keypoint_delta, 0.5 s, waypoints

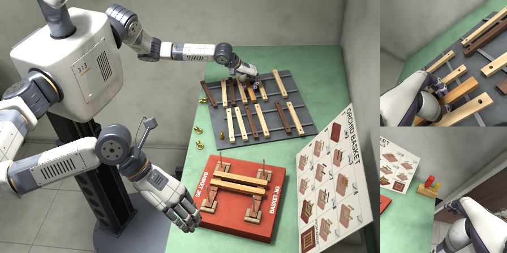R -132 770 511, 0 100 0, 87 0 -50, 96, tips 15 -12 123, 21 106 124, 4 106 125, -13 107 122, -28 104 102. L 125 1159 1388, 0 100 0, -99 0 -11, 16, tips 15 -31 124, 23 -62 125, 6 -62 125, -10 -40 62, -21 -40 56. Base. Camera 1198, -9 70 71, 99 12 0

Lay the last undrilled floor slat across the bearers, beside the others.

R500499500 L500410470514500505486500495t502480493i498511497m500510496r500500496l500499497 B500499500
